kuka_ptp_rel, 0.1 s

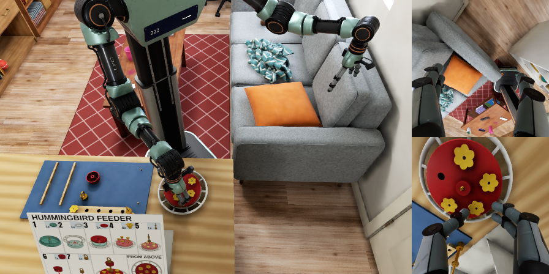R joints 15 7 80 6 -95 -6, 516 -298 84, 0 0 -100, 100 8 0, 40, tips 0 -29 146, 12 28 146, -12 28 146. L joints 45 31 58 23 -106 74, 599 486 275, 0 0 -100, 0 -100 0, 126, tips 0 75 145, 12 -74 147, -12 -74 147. Torso joints 932. Base. Camera 981 -487 1111, -48 35 -80, 61 79 -3

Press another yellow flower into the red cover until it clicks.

R: PTP_REL {A1 0.05, A2 -0.06, A3 -0.05, A4 -0.24, A5 -0.41, A6 -0.22}
R: GRIP(39.8)
L: PTP_REL {A1 0.14, A2 -0.07, A3 -0.26, A4 -0.12, A5 0.10, A6 -0.08}
